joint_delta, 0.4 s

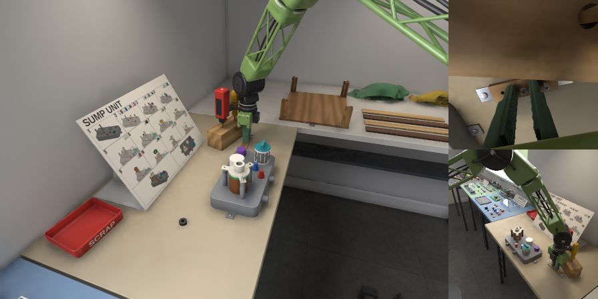R joints 17 59 88 0 33 -38, 927 -260 8, 0 0 -100, 37 -93 0, 19. Torso joints 761. Camera 387 480 546, 56 -63 -53, -75 -66 -2

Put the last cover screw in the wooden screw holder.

R500491503500506500500
